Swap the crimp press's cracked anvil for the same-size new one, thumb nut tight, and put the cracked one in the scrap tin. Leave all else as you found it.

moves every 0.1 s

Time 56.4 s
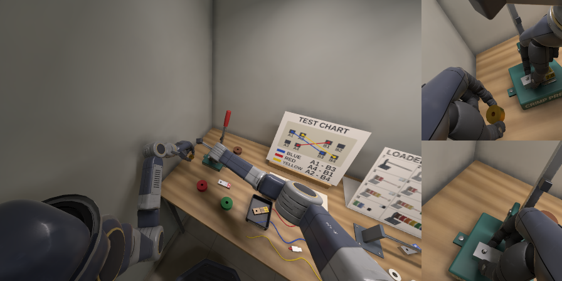C543 R502655382469594515545501589008t516531624i515563625m507545563r490542556l478542551e560597292 L475642373527596510462520410011t515472624i516435625m507455563r490457556l478458551e450634276

R500500497503506500500
R500499498501503500500
hold
R500499498500501500500
hold
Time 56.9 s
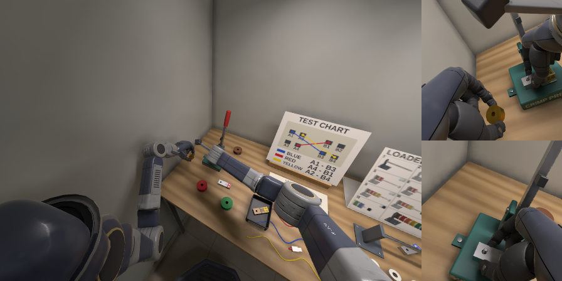C543 R502655381470594519551498586008t515531624i515563625m507545563r490542556l478542551e559598292 L475642373527596510462520410011t515472624i516435625m507455563r490457556l478458551e450634276

hold
Rt502520493i503479492
Rt501500500i500499500
Rt500499500i500501500
R501497498t500498500i500502500e501496503
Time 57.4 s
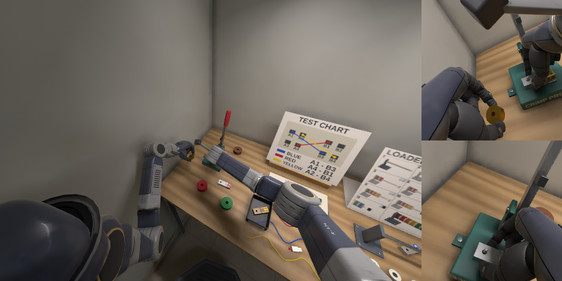C543 R502655381470594519551499586011t515529624i515566626m507545563r490542556l478542551e559598292 L475642373527596510462520410011t515472624i516435625m507455563r490457556l478458551e450634276

R504488497t500497500i500503500
R509478494t500491500i500507500m500500502r500499502l500499501
R515472486t500491500i500508500m500499507r500499506l501497503
R521472477t500494500i500505500m500498508r500499505l501498505 L503499499500498501500
R526479468501498503500m499499507e543508484 L510499502498489502500
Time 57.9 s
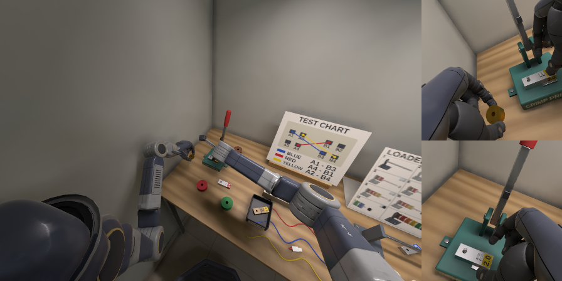C543 R509642374470593520551498586023t515520624i515574626m507543570r490541561l479539555e570597291 L475642373526596510466519408011t515472624i516435625m507455563r490457556l478458551e451634276

R529486462502496505500m499500505r500500502l500500502e549514474 L518499504495479503500
R532490459503495508500r500500502l500500503e549520464 L521498505495474503500
R532491458503495510500e546522455 L521497505495472504500
R530491460503494510500r500500502l500500503e540521450 L519497505495471504500
R527492462504494509500r500500502e534517448 L517498505495471503500
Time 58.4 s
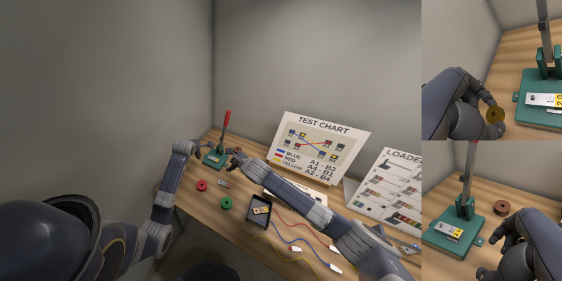C543 R525637353454586522543500590024t515520624i515574626m506544574r490541564l478539558e595607270 L485642377515598510514508401011t515472624i516435625m507455563r490457556l478458551e455633280

R523493466503495508500 L516499506495471503500
R520493471502496507500r500500502 L516499506495471504500t503483495
R516495478502497505500m500500501 L517500506494471504500
R511496483501498503500 L517501506494471503500e524479533
R506498490 L518503507494472503500
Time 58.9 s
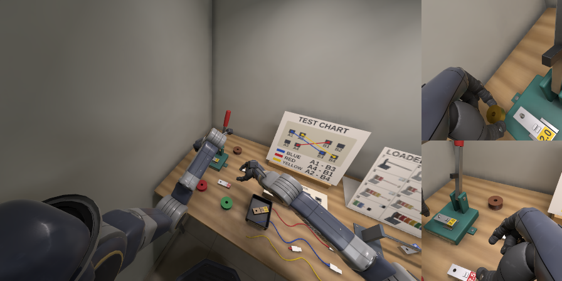C543 R534633341444580523538500593023t515520624i515574626m506543574r490541566l478539559e604612249 L494643380504600505564501423012t517472624i516435625m507455563r490457556l478458551e466624296

L518505507495473504500
L515508506496481503500
L510510504498489501500
L504506502
hold
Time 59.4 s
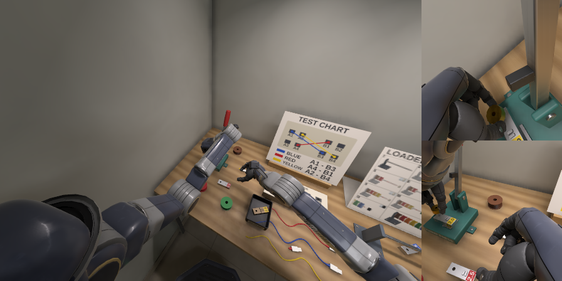C543 R534633340444580522538500593023t515520624i515574626m506543574r490541566l478539559e605612248 L500646383499600500581501441012t517472624i516435625m507455563r490457556l478458551e477614304

hold
L499500499
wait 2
L499500499
R499500499 L498500499
hold
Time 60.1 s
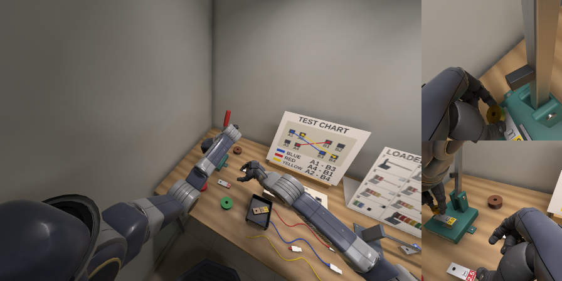C543 R534633340444580522538500593023t515520624i515574626m506543574r490541566l478539559e605612248 L500647383500600500581500441012t517472624i516435625m507455563r490457556l478458551e477615304

hold
Lt501482495
hold
L499500499t501479493i503519493
L499501499i503520493
L499502499t501479493
L499502499i502520493
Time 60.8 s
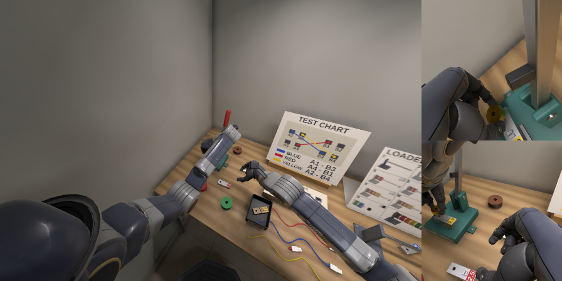C543 R534634340444580522538500593023t515520624i515574626m506543574r490541566l478539559e605612248 L500648383500600500581500441011t516471624i517435625m507455563r490457556l478458551e477615304

L499503499
L499503499
L500502499
L500502499500499499500
L500501499500512499500
